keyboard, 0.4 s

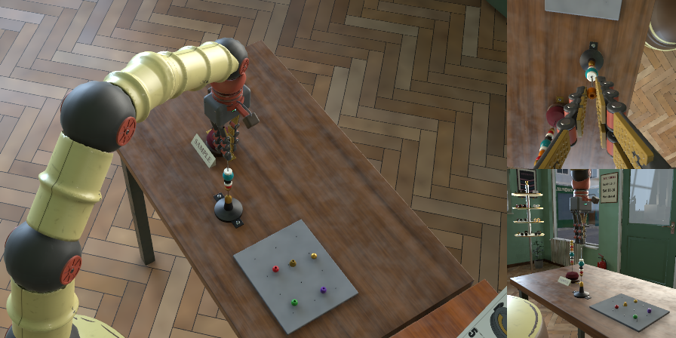R -35 1341 1048, 0 100 0, -75 0 -66, 12. Camera 1602, 1 81 59, 100 -2 0

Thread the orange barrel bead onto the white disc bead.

> f13 x11
